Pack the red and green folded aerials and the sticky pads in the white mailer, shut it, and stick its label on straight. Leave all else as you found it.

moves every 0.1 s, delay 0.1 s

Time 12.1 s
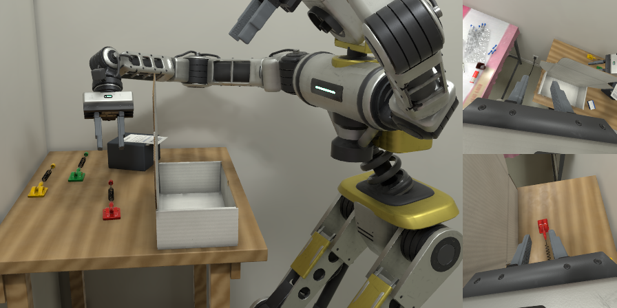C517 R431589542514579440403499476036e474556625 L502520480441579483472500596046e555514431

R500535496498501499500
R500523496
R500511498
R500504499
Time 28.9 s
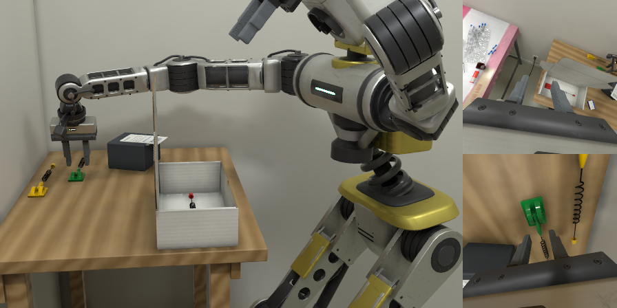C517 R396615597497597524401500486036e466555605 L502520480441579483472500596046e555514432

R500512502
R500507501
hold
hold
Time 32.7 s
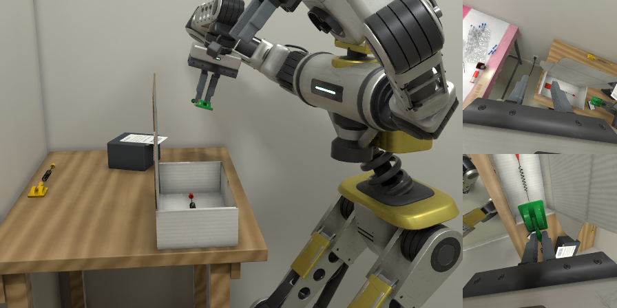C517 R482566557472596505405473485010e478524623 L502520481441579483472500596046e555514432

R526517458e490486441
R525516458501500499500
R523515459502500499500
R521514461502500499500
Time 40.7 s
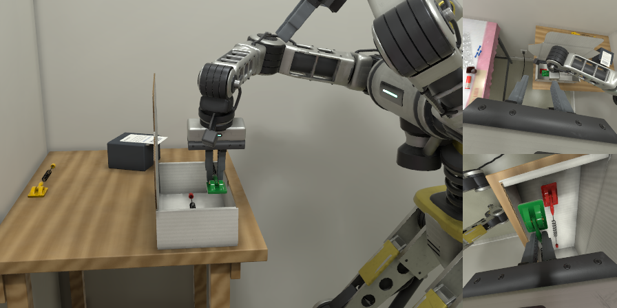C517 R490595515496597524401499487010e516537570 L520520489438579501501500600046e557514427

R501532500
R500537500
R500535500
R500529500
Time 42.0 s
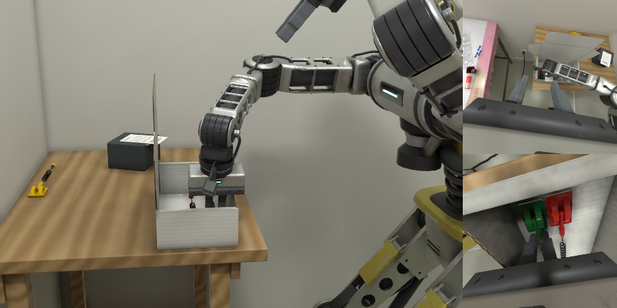C517 R491619515497597524401500487021e515549569 L520520489438579501501500600046e557514427

hold
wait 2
R500490500
R500478501
R498465502499501501500
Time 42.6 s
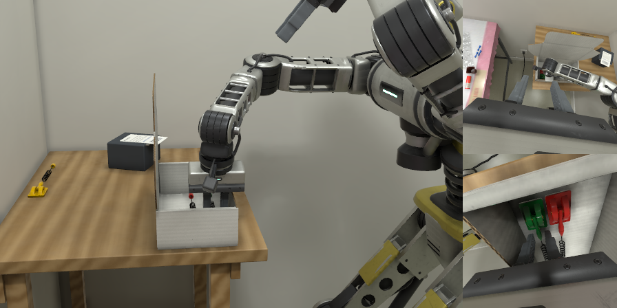C517 R491616515497597524401500487021e515549569 L520520489438579501501500600046e557514427

R496457504499502501500
R494452508498504502500
R491452512496505503500e503470519
R487454517494507505500e503473526
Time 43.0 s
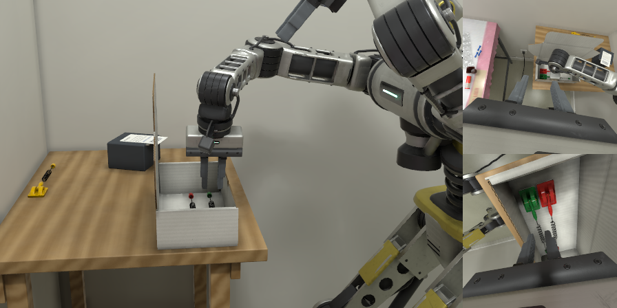C517 R489597518495598521400497491021e515539573 L520520489438579501501500600046e557514427

R484457521492509506540
R481463526491511507540
R479469528490512507528
R481475530489513506500
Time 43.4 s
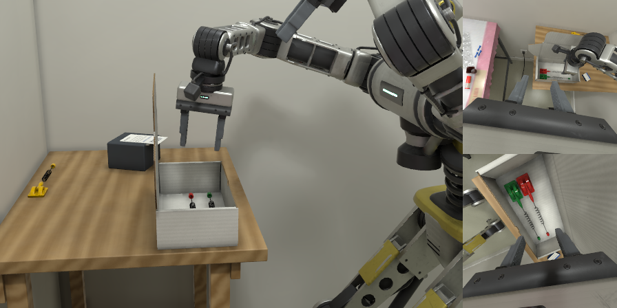C517 R481579528488599510401487507067e517529586 L520520489438579501501500600046e557514427

R485481532489513506500
R492491535490514506500
R499501537491515505500
R506514540492515504500
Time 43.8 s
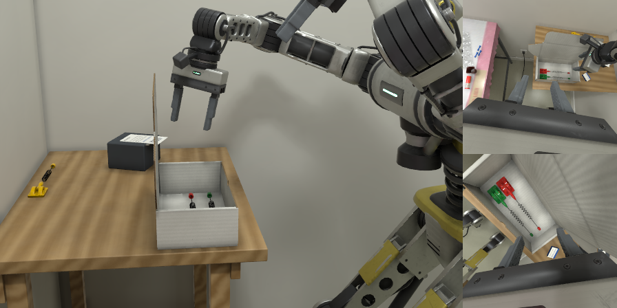C517 R476572543479598497406481530066e520528605 L520520489438579501501500600046e557514427

R510522542492515503500
R509524543491514503500
R506523543490513503500
R503522543488513503500e534517543
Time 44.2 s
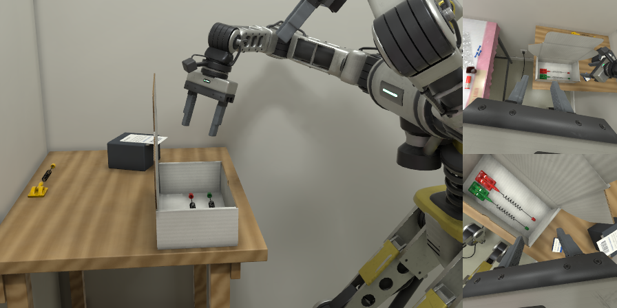C517 R479581561472595489417482552066e529534626 L520520489438579501501500600046e557514427

R500520543487513503500
R498519543487512503500
R497522542487511502500
R496525539487510502500
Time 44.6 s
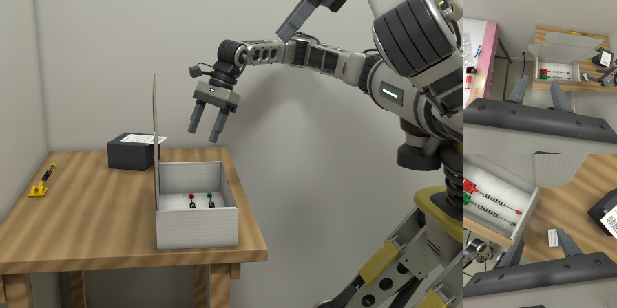C517 R479590580465591477429490570066e545543644 L520520489438579501501500600046e557514427

R495528533489509502500
R495526521493506501500
R496520509496503500500
R498511503
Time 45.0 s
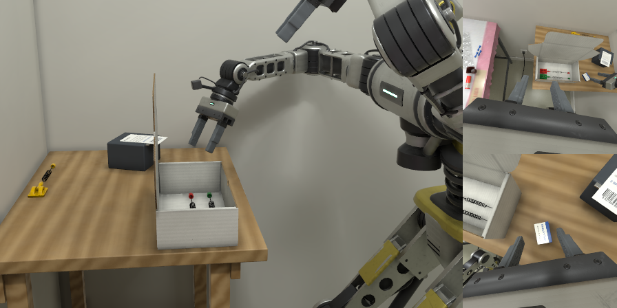C517 R477602592460586468437499578066e557549651 L520520489438579501501500600046e557514427

hold
hold
hold
R498508498
R496516497500501500500
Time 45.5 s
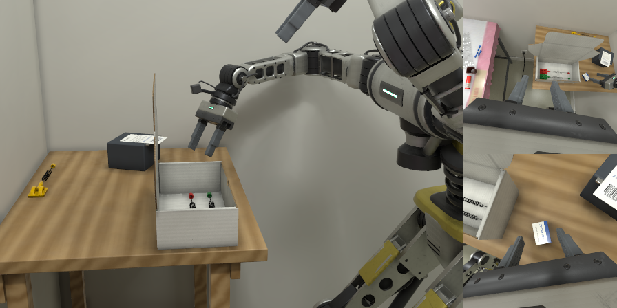C517 R477604592460586468438500578066e558550652 L520520489438579501501500600046e557514427

R495521497
R495522497
R496520498
R497517499
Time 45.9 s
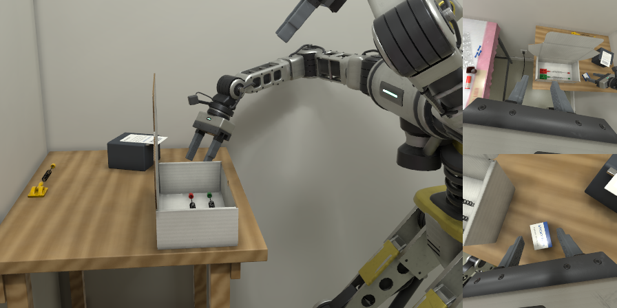C517 R475612591460586468438500579066e555552650 L520520489438579501501500600046e557514427

R497514498
R498512498
R499507499
hold
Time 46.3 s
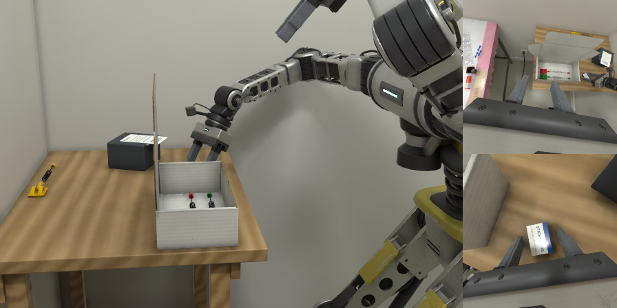C517 R474618590460586468438500579066e553553649 L520520489438579501501500600046e557514427

hold
R500500500500500500472
hold
hold
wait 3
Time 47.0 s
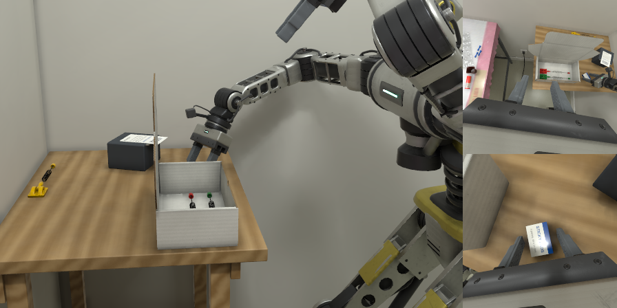C517 R474619590460586468438500579052e552554649 L520520489438579501501500600046e557514427

hold
hold
R500490499
R499480497500501501500
R498469491501503502500e498490500
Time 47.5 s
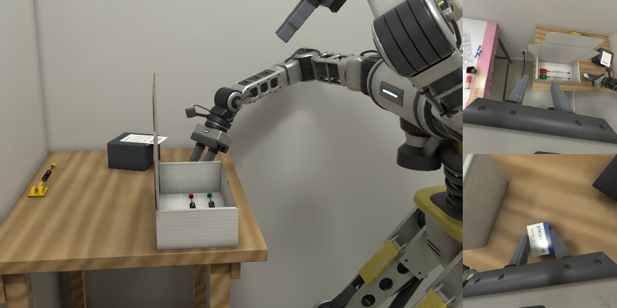C517 R474618590460586468438500579041e553553649 L520520489438579501501500600046e557514427

R497462484501504502500e495487496
R495461475501506503500
R494466468502509504500
R493470462501510505500
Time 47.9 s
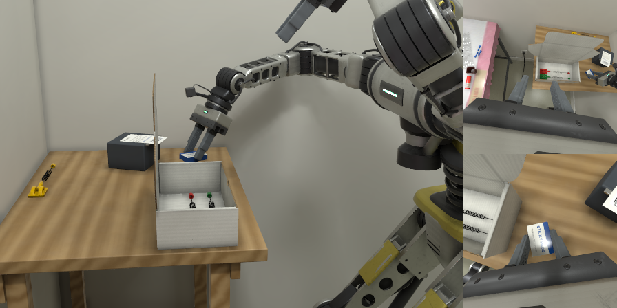C517 R472602583455585472444497582041e550549648 L520521489438579501501500600046e557514427

R493475458500511504500
R493482454499511502500
R494489452499510500500e465488464
R495495452498509499500e467489460
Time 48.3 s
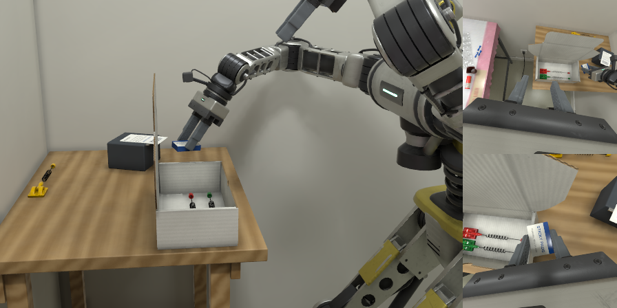C517 R470591565447582481458494590041e537545637 L520520489438579501501500600046e557514427

R496498451497509498500
R497499451498510497500
R497500451498511496500
R498502453498511497500
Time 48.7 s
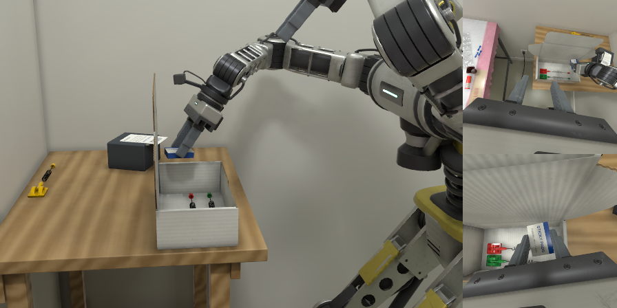C517 R468590544447583486471497596041e523541618 L520520489438579501501500600046e557514427

R499505459499510497500
R499509471500507498500
R499512484500504499500
R500509494
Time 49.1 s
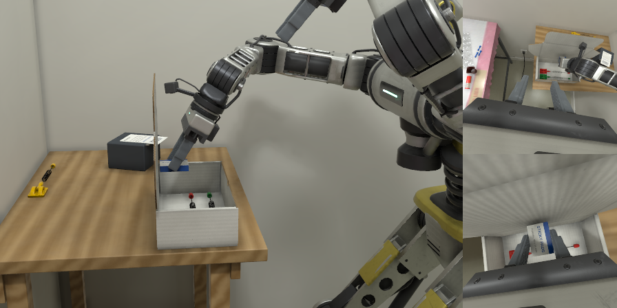C517 R467592526449586493485500599041e516542599 L520520489438579501501500600046e557514427

hold
R500500500
hold
R500501500
R500507499
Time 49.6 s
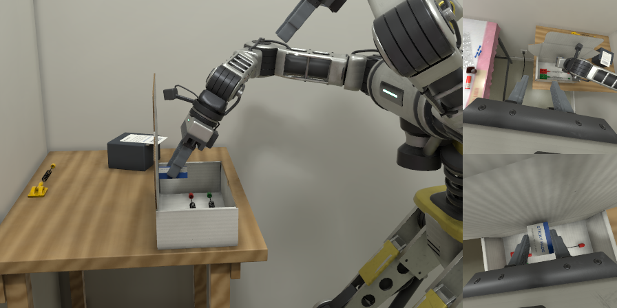C517 R467594525449586493487500599041e515543597 L520520489438579501501500600046e557514427

R500515498e499504497
R500524499e499507498
R500529500
R501532500
